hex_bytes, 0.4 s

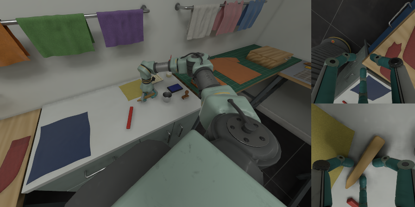R -57 555 543, 0 100 0, 52 0 -86, 47, tips 0 -32 132, 28 16 133, -28 16 133. L -596 373 -219, 0 100 1, -99 0 -14, 39, tips 0 27 147, 24 -14 147, -24 -14 147. Base. Head -40 49. Camera 974, 0 75 66, 100 0 0

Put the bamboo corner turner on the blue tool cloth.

7FC80180D800800800ADA80081B8007E47EE7F981F7EF7F9800800800800800800B88800800800800800800800800800800800800800800
